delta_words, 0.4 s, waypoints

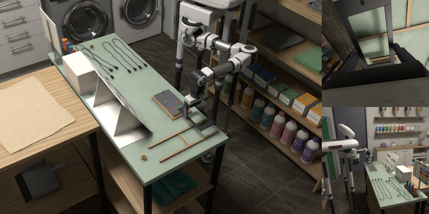R 191 1213 1286, 0 100 0, -83 0 -56, 99. Base. Camera 1287, 1 68 74, 100 -2 0

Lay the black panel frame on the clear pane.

R left 91 away 109 tipaway 0 close 10 B500500500
